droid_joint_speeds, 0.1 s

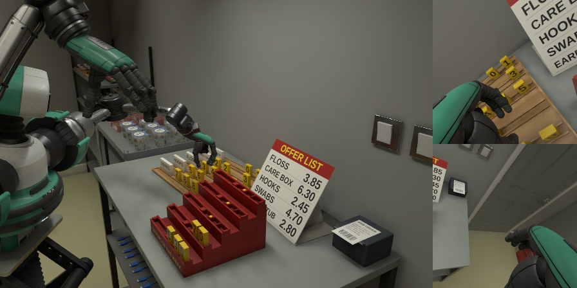R joints 137 45 -66 82 -93 115 -143, 455 -235 499, 0 0 -100, 100 0 0, 96, tips 15 -12 123, 21 106 124, 4 106 125, -13 107 122, -28 104 102. L joints 133 78 -117 114 65 -84 75, 505 391 141, -4 -2 -100, -77 -64 4, 32, tips 15 -23 124, 24 -71 126, 6 -70 125, -10 -40 66, -21 -39 59. Torso joints 216. Base. Camera 698 -833 660, -11 93 -34, 99 11 -1

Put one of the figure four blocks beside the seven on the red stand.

[0.00, 0.00, 0.00, 0.00, 0.00, 0.00, 0.00, 0.00, 0.000, 0.000, 0.000, 0.000, 0.000, 0.000, 0.000, 0.000, 0.000, 0.000, 0.000, 0.000, 0.000, 0.000, 0.000, -0.20, 0.29, 0.02, -0.37, -0.21, 0.42, -0.45, 0.67, 0.000, 0.000, 0.000, 0.000, 0.000, 0.000, 0.000, 0.000, 0.000, 0.000, 0.000, 0.000, 0.000, 0.000, 0.000, 0.000, 0.000, 0.000, 0.00]
